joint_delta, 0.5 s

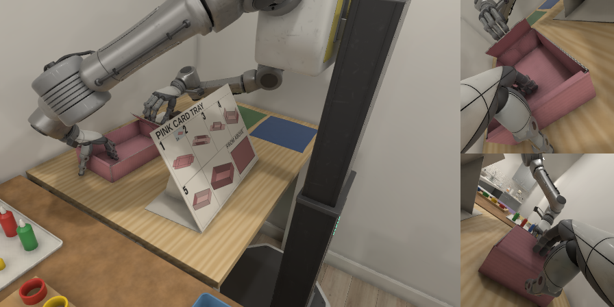R joints 21 13 -22 58 -85 65 80, 544 5 88, 3 53 -85, 4 85 53, 53, tips 13 16 134, 25 85 135, 7 86 135, -11 86 132. L joints 38 45 -60 72 103 -54 -82, 572 266 17, 1 -2 -100, 5 100 -2, 104, tips 9 10 133, 25 -112 135, 7 -111 135, -11 -113 132. Torso joints 941. Base. Camera -196 785 630, 40 -74 -54, -86 -51 7

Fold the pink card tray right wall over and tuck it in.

R507477505477473492496502t500500500i500504501m500500500r500500500 L504495489496486504512500t500500500i500500500m499495501r500500500 B500500500
